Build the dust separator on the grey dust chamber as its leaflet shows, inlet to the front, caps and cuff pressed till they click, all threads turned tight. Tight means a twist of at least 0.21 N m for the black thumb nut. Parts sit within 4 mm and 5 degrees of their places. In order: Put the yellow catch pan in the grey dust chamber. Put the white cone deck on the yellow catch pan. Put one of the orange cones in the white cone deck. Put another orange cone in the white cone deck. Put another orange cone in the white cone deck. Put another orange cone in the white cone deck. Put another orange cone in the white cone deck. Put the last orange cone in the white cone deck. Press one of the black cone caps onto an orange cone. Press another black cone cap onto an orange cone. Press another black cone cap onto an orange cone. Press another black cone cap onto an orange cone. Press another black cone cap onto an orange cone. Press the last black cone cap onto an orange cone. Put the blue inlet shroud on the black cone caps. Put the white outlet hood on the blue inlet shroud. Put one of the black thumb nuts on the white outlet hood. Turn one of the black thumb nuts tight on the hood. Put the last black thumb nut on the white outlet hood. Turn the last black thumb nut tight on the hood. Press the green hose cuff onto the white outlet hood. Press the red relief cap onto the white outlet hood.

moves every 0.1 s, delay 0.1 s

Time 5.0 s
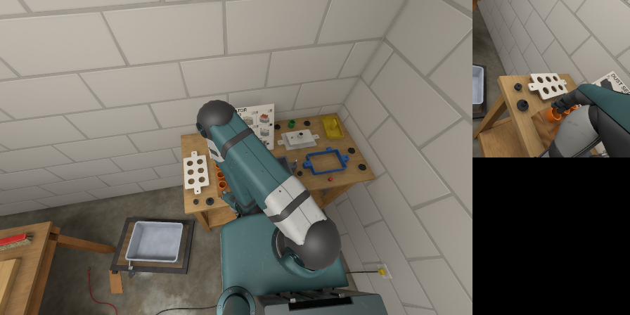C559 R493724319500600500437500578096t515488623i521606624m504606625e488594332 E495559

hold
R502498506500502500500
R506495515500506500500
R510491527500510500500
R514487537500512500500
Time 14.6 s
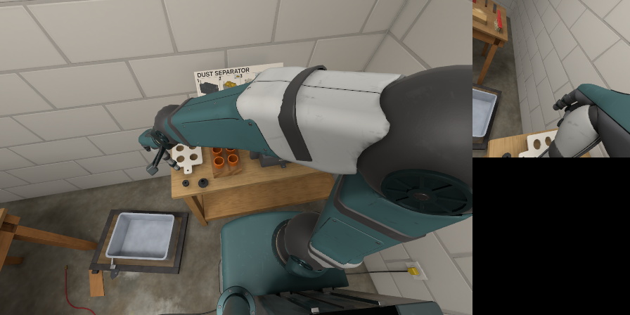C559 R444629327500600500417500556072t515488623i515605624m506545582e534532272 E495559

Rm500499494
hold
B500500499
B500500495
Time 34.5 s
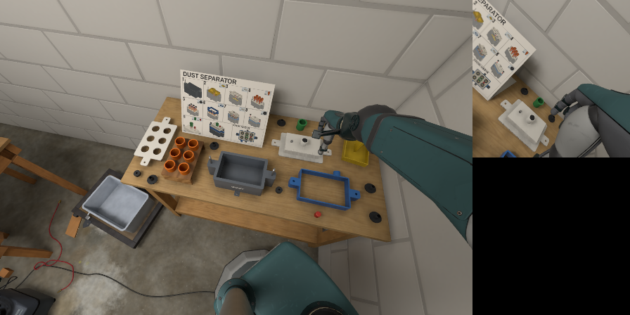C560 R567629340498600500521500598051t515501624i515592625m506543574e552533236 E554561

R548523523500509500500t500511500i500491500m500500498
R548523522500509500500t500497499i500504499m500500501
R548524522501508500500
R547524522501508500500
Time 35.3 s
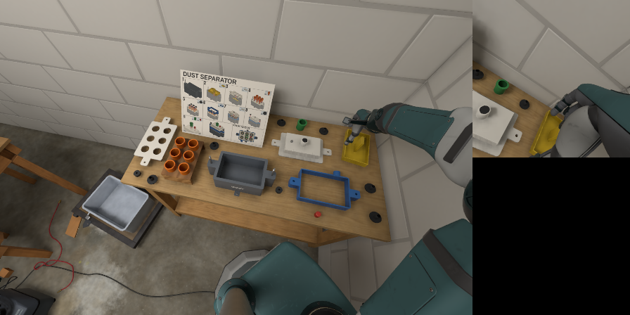C560 R605649360496600501544501590048t515504624i515591625m506543575e568548264 E554561

R545526521501506500500
R545527522501506500500
R545528522502506500500
R544529521502506500500
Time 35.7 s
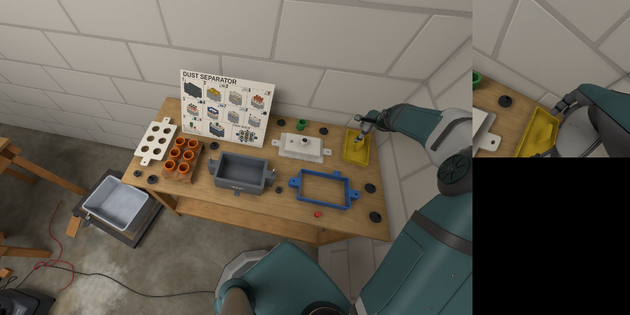C560 R623659369496600501552501586048t515504624i515591625m506543575e579561275 E554561

R542531520501505500500
R538533519501504500500
R532535515501503499500
R523534511501502499500
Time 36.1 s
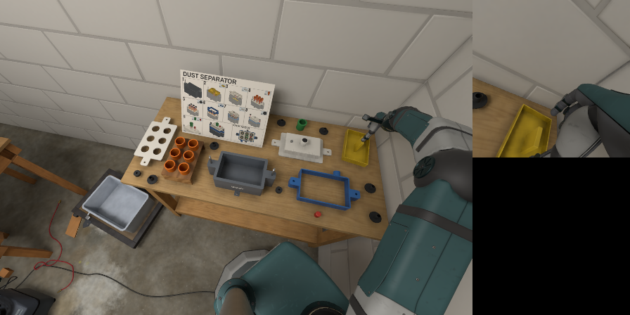C560 R640672377495600502558501582048t515504624i515591625m506543575e588579283 E554561

R513528506
R505521502
R501511500
hold
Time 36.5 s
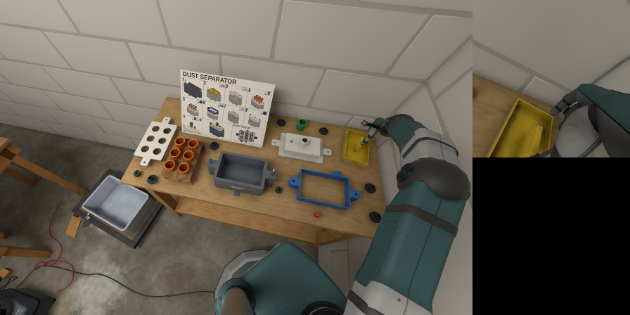C560 R646684380495600503559501581048t515504624i515591625m506543575e592592287 E554561

hold
R500510500500498499500t500505500i500494500
R500519500499497498500m500500499
R500521500499497498500
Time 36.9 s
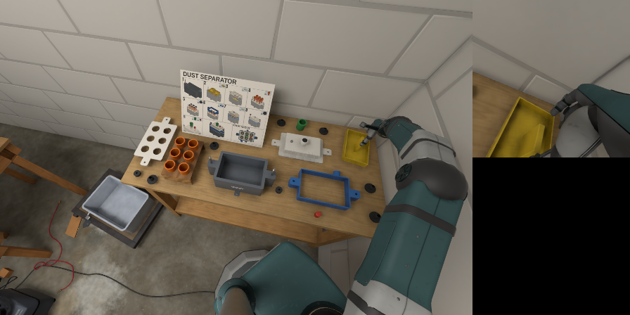C560 R646686381496600503558500581047t515504624i515590625m506543575e592593287 E554561

R500515500t500505500i500496500
R500509500t500501500i500499500
hold
hold
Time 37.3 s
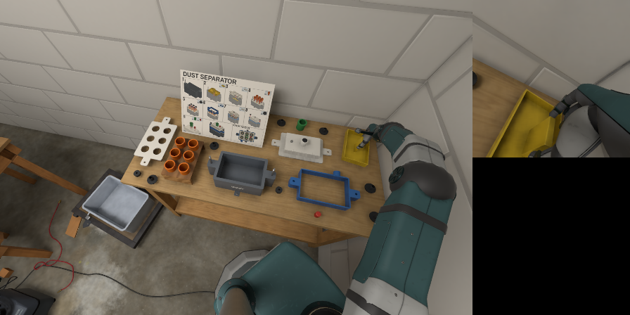C560 R646693381498600502556499583039t515510624i515584625m506543574e593598288 E554561

hold
Rt500505500i500494500
hold
hold
Rt500504500i500495500
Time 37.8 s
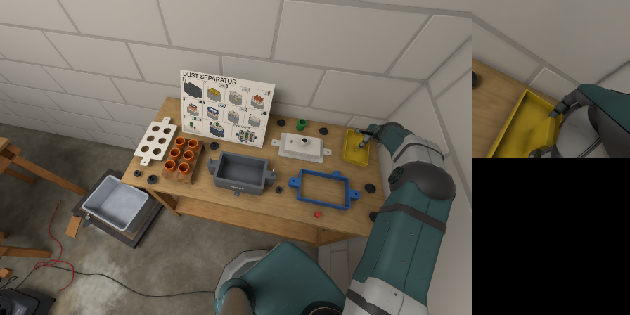C560 R646693381498600502556499583034t515512624i515580625m506543574e593598288 E554561

Rt500503500i500495500
Rt500503500
Rt500499500i500496500
Ri500496500
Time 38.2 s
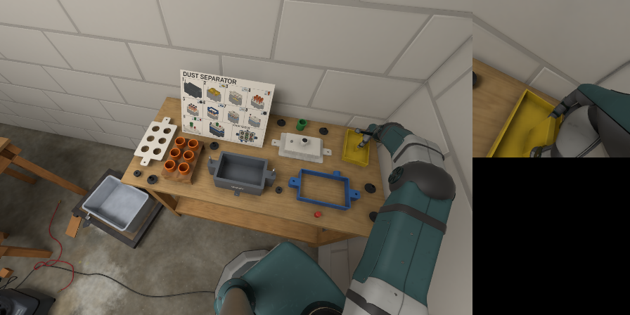C560 R646693381498600502556499583028t515515624i515574625m506543574e593598288 E554561

Rt500501500i500501500
Rt500505500i500497500
Rt500507500i500496500m501500497
Ri500495499
R500496499t500505499i500495499m500500497
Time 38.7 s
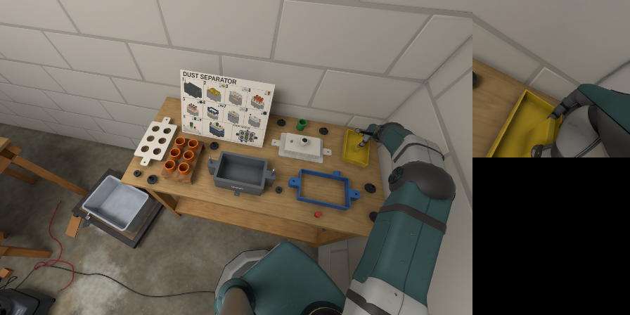C560 R646693381498600502556499583024t515518624i515572625m506543572e593598288 E554561

R500490499m500500497
R500488500m500500497
R500491500t501506499
R500497500m500501498
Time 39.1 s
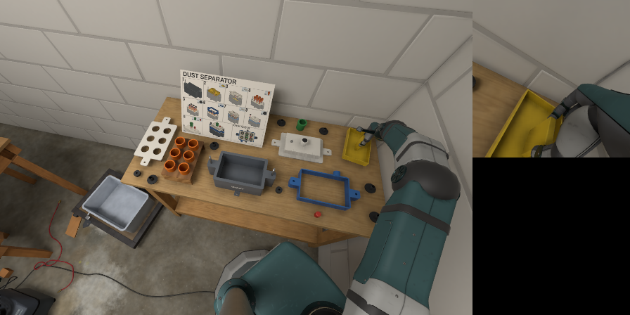C560 R646690381498600502556499583026t515517624i515573625m506543568e593596288 E554561

Rm500501498
Ri501494499
R497494499499499500500
R493486498
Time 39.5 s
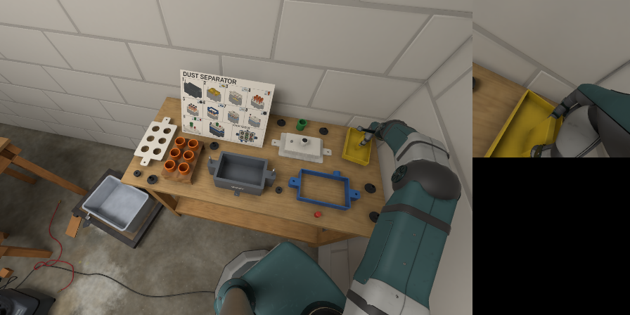C560 R646689380498600502556500583026t516517624i515573625m506544566e593595288 E554561

R483477496500498500500
R471473492500497500500
R461473490499494499500
R458476489498490497500
